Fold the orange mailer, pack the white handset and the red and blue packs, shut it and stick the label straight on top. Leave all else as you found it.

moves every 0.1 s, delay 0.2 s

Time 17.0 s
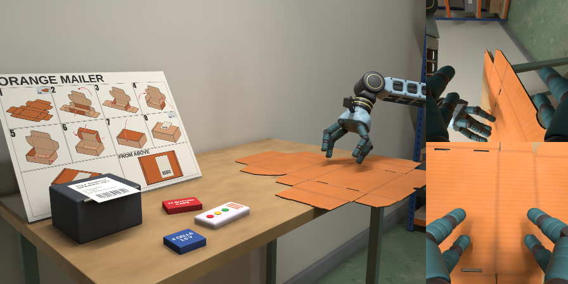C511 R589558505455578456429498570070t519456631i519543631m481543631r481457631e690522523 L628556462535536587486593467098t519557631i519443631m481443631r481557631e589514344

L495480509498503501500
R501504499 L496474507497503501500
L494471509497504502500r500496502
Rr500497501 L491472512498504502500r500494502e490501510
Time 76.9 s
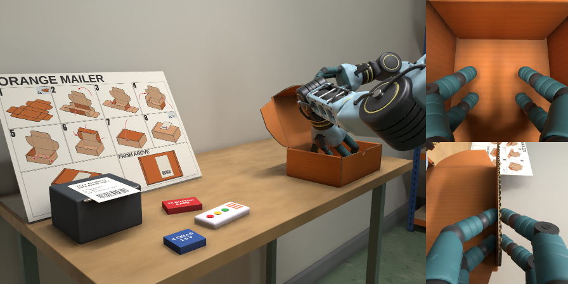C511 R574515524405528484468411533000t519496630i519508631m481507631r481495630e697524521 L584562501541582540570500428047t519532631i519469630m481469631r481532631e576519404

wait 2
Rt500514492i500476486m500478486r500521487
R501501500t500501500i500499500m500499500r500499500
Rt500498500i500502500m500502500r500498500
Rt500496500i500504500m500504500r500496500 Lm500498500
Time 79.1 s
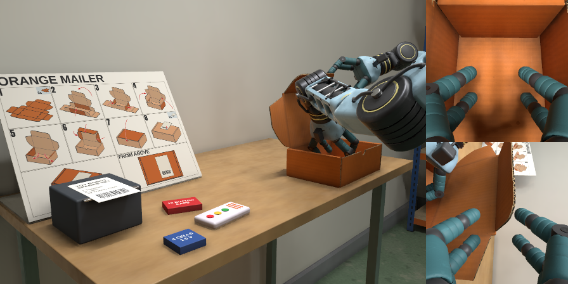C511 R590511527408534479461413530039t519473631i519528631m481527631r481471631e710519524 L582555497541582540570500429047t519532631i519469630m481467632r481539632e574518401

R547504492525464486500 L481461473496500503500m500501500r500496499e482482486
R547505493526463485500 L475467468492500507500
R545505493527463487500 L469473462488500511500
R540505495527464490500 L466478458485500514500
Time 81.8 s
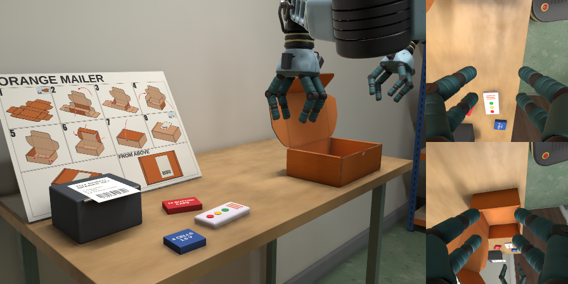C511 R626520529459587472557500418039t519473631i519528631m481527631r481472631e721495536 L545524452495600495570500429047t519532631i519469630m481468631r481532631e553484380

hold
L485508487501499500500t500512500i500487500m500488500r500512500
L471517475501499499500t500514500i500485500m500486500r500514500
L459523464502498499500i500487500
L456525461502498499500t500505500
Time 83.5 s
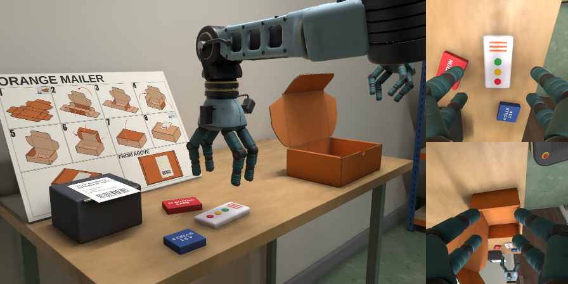C511 R626520529459587472557500418039t519473631i519528631m481527631r481472631e721495536 L506546421500600500575500433076t519546631i519454631m481454631r481546631e557486364

hold
L501499500
L501499501
hold
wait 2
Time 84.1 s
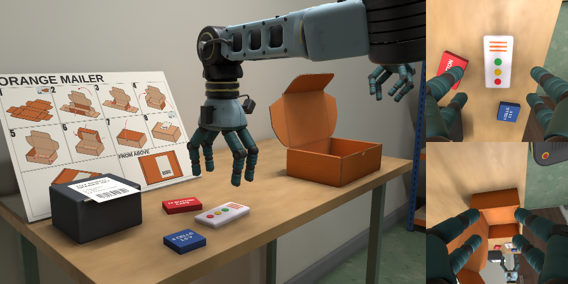C511 R626520529459587472557500418039t519473631i519528631m481527631r481472631e721495536 L506546421499600500575500433076t519546631i519454631m481454631r481546631e557486364

L500513499t500499500i500502500r500499500
L500525498t500494500i500510500m500509500r500491500e499505505
L500534498t500497500i500503500m500503500r500497500
L500532498500500500500t500492500i500512500m500512500r500488500
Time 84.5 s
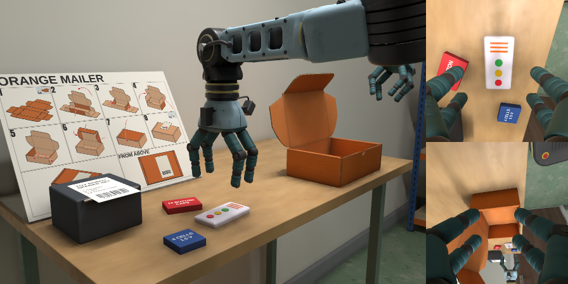C511 R626520529459587472557500418039t519473631i519528631m481527631r481472631e721495536 L506548421500600500575500433075t519546631i519455631m481454631r481546631e557487365

L501528499t500501500i500497500m500498500r500502500
L501522499
L502519499i500494500
L501517499
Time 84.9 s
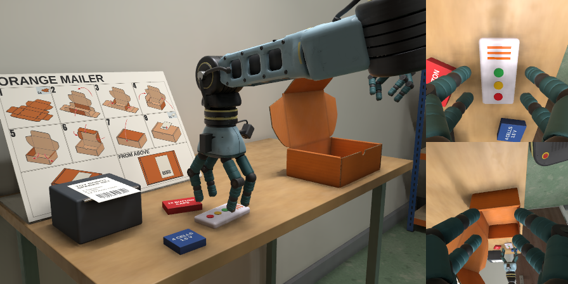C511 R626520529459587472557500418039t519473631i519528631m481527631r481472631e721495536 L506559421500600500575500433064t519541631i519461631m481461631r481539631e558490366

L501512500
L501506500
hold
hold
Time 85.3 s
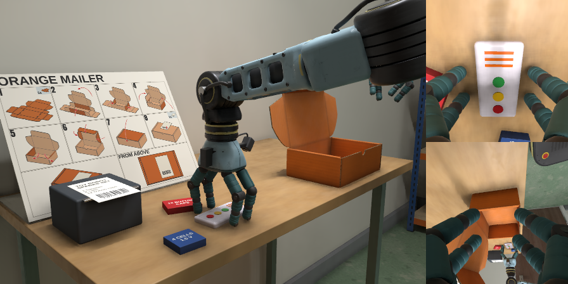C511 R626520529459587472557500418039t519473631i519528631m481527631r481472631e721495536 L506565421500600500575500433070t519543631i519457631m481457631r481543631e558492368

hold
Lt500495500i500505500m500505500r500495500
hold
Lt500495500i500505500r500495500
Lt500495500i500505500m500505500r500495500
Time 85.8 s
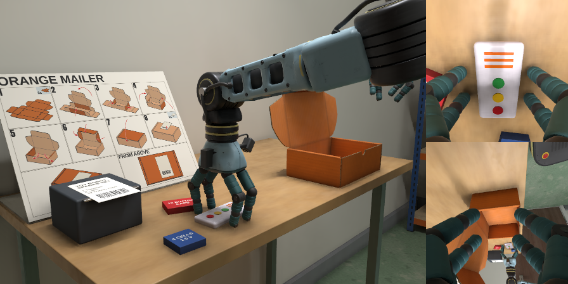C511 R626520529459587472557500418039t519473631i519528631m481527631r481472631e721495536 L506565421500600500575500433066t519541631i519459631m481459631r481541631e558492368

Lt500495500i500505500m500505500r500495500
Lt500495500i500505500m500505500r500495500
Lt500495500i500505500m500505500r500495500
Lt500495500i500505500m500505500r500495500
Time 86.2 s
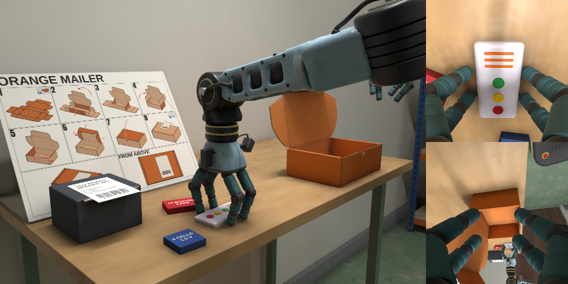C511 R626520529459587472557500418039t519473631i519528631m481527631r481472631e721495536 L506565421500600500575500433054t519535631i519464631m481464631r481536631e558492368

Lt500498500i500505500m500505500r500495500
Li500503500m500503500r500498500
Lt500495499i500508499m500508499r500493499
Lt500491498i500513497m500513497r500487497
Lt500491498i500514497m500514497r500486497
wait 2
L501491499
L501482499
L501473499
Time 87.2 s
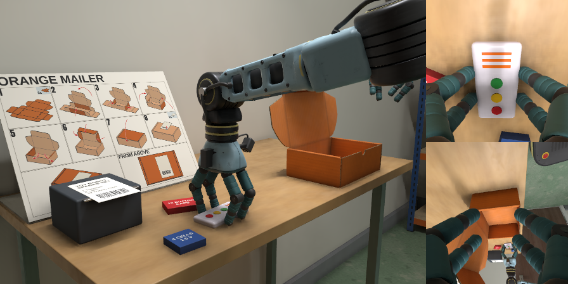C511 R626520529459587472557500418039t519473631i519528631m481527631r481472631e721495536 L506565421500600500575500433047t519531631i519468631m481468631r481531631e558492368

L501468500
L502461501
L504456504
L512459510
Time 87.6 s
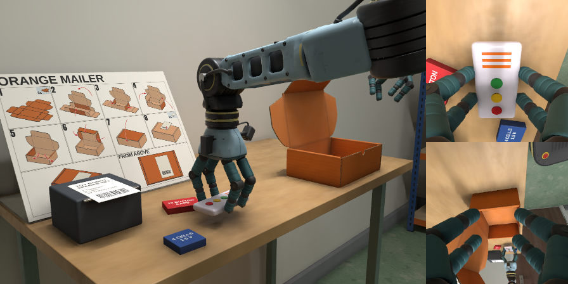C511 R626520529459587472557500418039t519473631i519528631m481527631r481472631e721495536 L506559421500600500575500433047t519531631i519468631m481468631r481531631e558490366

L520466518
L532478529500501500500
L540488537501501500500e497500509
L546495543501501500500e497503512
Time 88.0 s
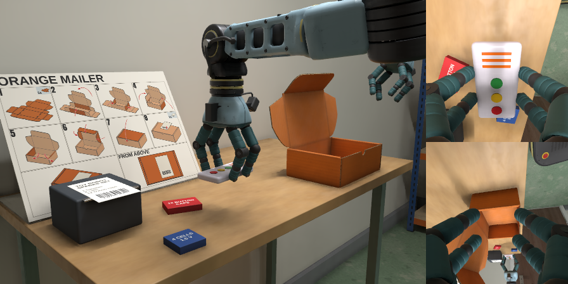C511 R626520529459587472557500418039t519473631i519528631m481527631r481472631e721495536 L509544424499600500575501433047t519531631i519468631m481468631r481531631e557486364

L548498544501501500500e496505518
L550499545501501500500e496508522
L550499545501502500500
L550500546
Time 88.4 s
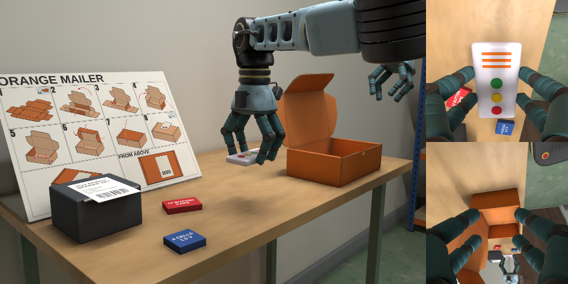C511 R626520529459587472557500418039t519473631i519528631m481527631r481472631e721495536 L523541437498600501574502433047t519531631i519468631m481468631r481531631e556486367

L550499546501502500500
L550499545501501500500
L549499545502501501500
L549499545
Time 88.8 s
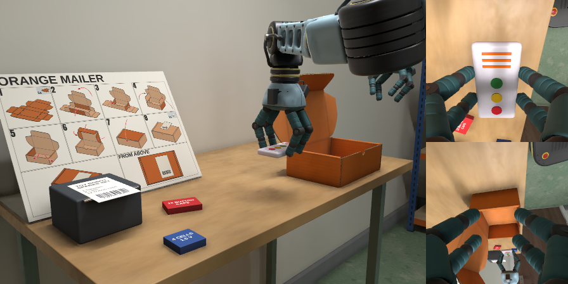C511 R626520529459587472557500418039t519473631i519528631m481527631r481472631e721495536 L538541451498600501573502431047t519531631i519468631m481468631r481531631e555490377

L549500545e504506544
L548500543501502500500
L546500542
L543501540
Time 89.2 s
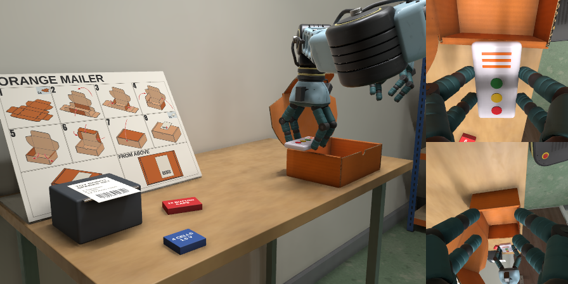C511 R626520529459587472557500418039t519473631i519528631m481527631r481472631e721495536 L557541469497600502572504431047t519531631i519468631m481468631r481531631e556493392

L542501539501501500500
L541501538
L541501537
L541502537502501501500
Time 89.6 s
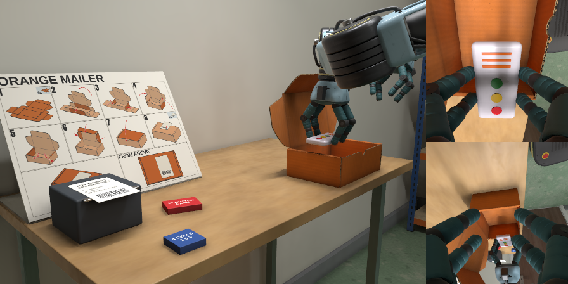C511 R626520529459587472557500418039t519473631i519528631m481527631r481472631e721495536 L572542483497600502571504430047t519531631i519468631m481468631r481531631e560495407

L538502535
L527501524
hold
hold
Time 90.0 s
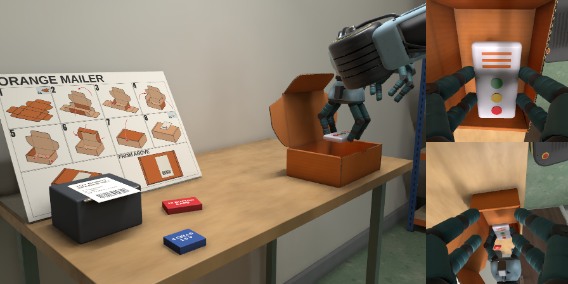C511 R626520529459587472557500418039t519473631i519528631m481527631r481472631e721495536 L585542495496600503570504429047t519531631i519468631m481468631r481531631e568496422

hold
hold
hold
hold
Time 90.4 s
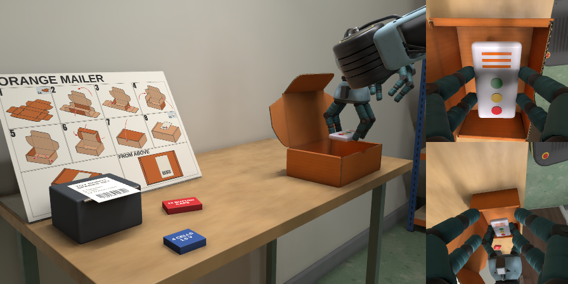C511 R626520529459587472557500418039t519473631i519528631m481527631r481472631e721495536 L590543500496600504570505429047t519531631i519468631m481468631r481531631e570496425

hold
hold
hold
L499511499
L498523500
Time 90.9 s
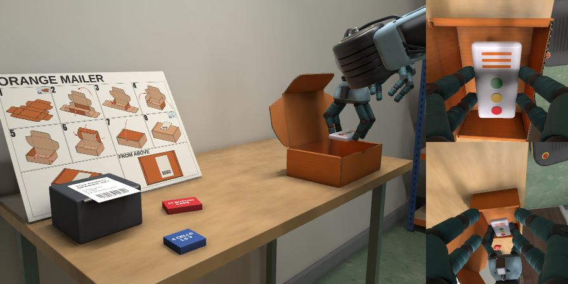C511 R626520529459587472557500418039t519473631i519528631m481527631r481472631e721495536 L590543500496600504570506429047t519531631i519468631m481468631r481531631e570496424

L497532501e504508500
L497533502
L497531501
L498528501
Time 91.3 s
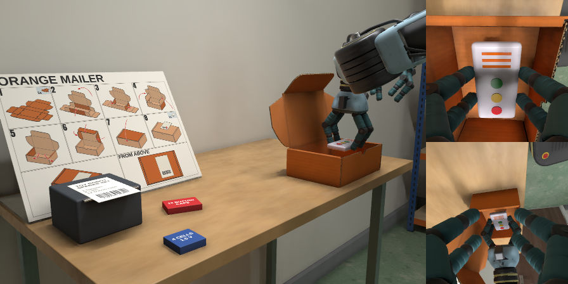C511 R626520529459587472557500418039t519473631i519528631m481527631r481472631e721495536 L589550500496600503570505429047t519531631i519468631m481468631r481531631e571498424

L498523500
L498517500
L499513499
L499511500
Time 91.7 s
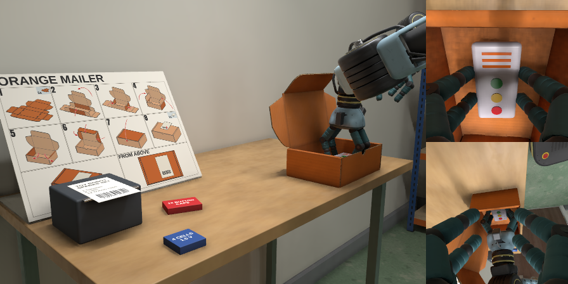C511 R626520529459587472557500418039t519473631i519528631m481527631r481472631e721495536 L588560501496600503570505429047t519531631i519468631m481468631r481531631e573501424

hold
L500503499
hold
hold
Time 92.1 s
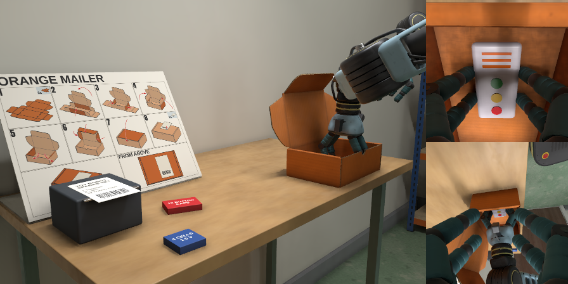C511 R626520529459587472557500418039t519473631i519528631m481527631r481472631e721495536 L587564501496600504570505429047t519531631i519468631m481468631r481531631e574502424

hold
L500500499t500496500i500507499m500507499r500493499
Lt499500500i500500501m500501500r500500501
Lt500502500i500498500m500498500r500502500
Lt500504500i500496500m500496500r500504500
Lt500508500i500493500m500493500r500509500
Lt500507500m500493500r500510500
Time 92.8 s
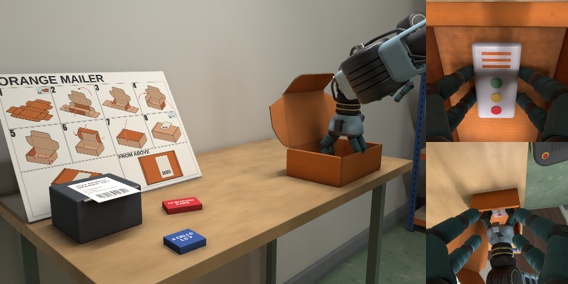C511 R626520529459587472557500418039t519473631i519528631m481527631r481472631e721495536 L587564501496600504570505429050t518532631i519466631m481466631r481532631e574502424

Lt500505500i500496500m500496500r500510500
hold
Lr500506500
Lr500504500
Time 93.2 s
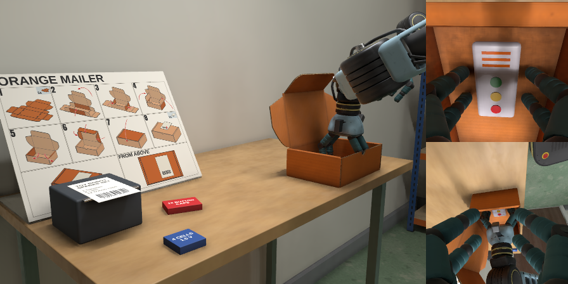C511 R626520529459587472557500418039t519473631i519528631m481527631r481472631e721495536 L587564501496600504570505429064t518540631i519460631m481460631r481540631e574502424

hold
Lr500502500
Lr500501500
Lr500500501
R507499505 L501491498r500499500
R518499516 L502477497
R523499521 L503463496r500498500
L503456496r500498500
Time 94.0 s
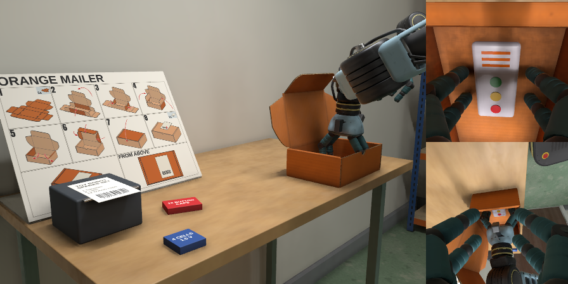C511 R626520529459587472557500418039t519473631i519528631m481527631r481472631e721495536 L588563501496600504570505429065t518540631i519460631m481460631r481543631e574502424

R508499506 L506456493
L509458489e491485499
L516463482
R501500498 L524467474
